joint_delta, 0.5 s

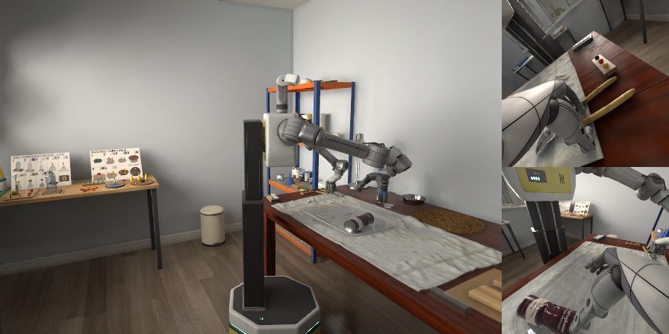R joints 67 29 -67 75 122 -101 -58, 518 -84 190, -48 -32 -82, -62 79 5, 104, tips 9 -10 133, 25 112 135, 6 113 135, -11 113 131. L joints 48 57 -93 34 -54 88 7, 484 543 8, -1 0 -100, 85 53 -1, 15, tips 16 -29 123, 18 -73 123, 7 -47 80, -11 -43 71. Torso joints 792. Base. Camera -145 -1745 660, 1 98 -19, 100 -2 -2

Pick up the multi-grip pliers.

R501499500499500500500500t500500500i500500500m500500500r500500500 L499498500500499494501487t502491500i501508501m500500501r500500500 B500500500
